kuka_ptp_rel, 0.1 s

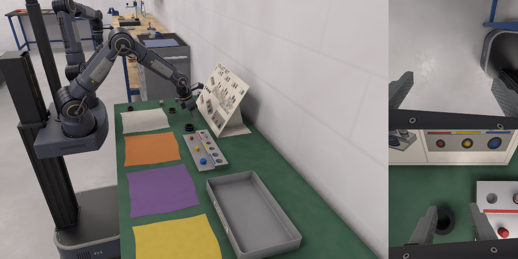R joints -16 47 -18 85 -12 30 7, 619 -170 947, 36 3 -93, 8 -100 0, 44. L joints 58 -4 -6 92 -9 74 -64, 183 567 1129, 0 0 -100, 0 -100 0, 110. Torso joints 562. Base. Camera 274 -1348 1596, 24 83 -51, 96 -28 0

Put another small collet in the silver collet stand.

R: PTP_REL {A1 -2.07, A2 0.77, A3 0.29, A4 -0.21, A5 -0.16, A6 0.56, A7 0.77}
